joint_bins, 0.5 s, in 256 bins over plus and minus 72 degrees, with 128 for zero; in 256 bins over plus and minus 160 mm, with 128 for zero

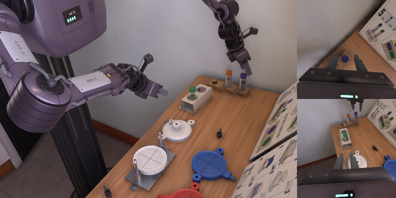R joints 67 23 -118 115 -5 -33 -109, 302 147 178, 22 71 -66, 96 -29 0, 20. L joints 73 70 -105 85 -42 -23 -40, 514 498 127, 33 27 -91, 63 -77 0, 50. Torso joints 903. Base. Camera 744 -539 737, -48 65 -58, 84 53 -11

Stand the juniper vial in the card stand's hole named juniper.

128 128 128 128 128 128 128 46 118 120 126 116 140 131 126 115 128 128 128 128
